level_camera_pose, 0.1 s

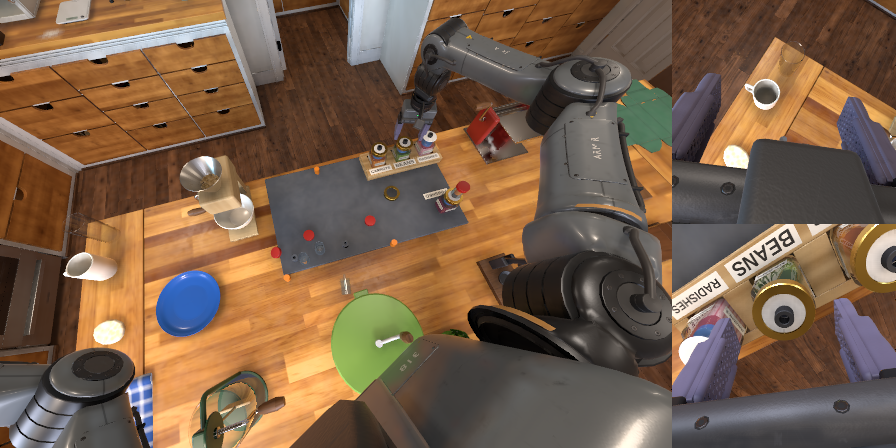R 252 612 570, 0 100 1, -100 0 6, 74. L -698 266 52, -45 70 55, 77 0 63, 94. Base. Head -39 69. Camera 1689, 0 93 36, 100 0 0
R563653393500600501400500506074 L325567263455570555577500563094 B500500500 E500500

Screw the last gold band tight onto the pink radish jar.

R562652389500600500407500464074 L325566263
